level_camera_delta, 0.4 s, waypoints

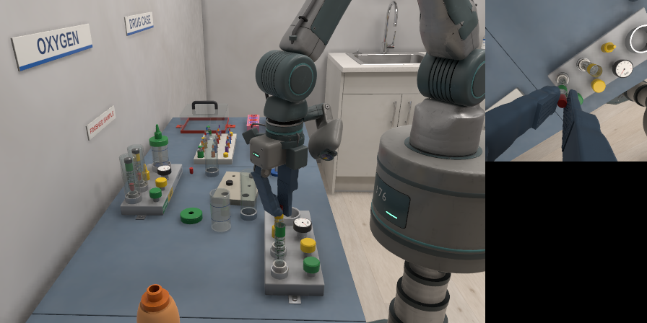R 67 374 643, 0 100 1, 82 -1 58, 10. Base. Camera 549, -1 40 92, 100 2 0

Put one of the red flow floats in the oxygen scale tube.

R503504492499500499498 B500500500
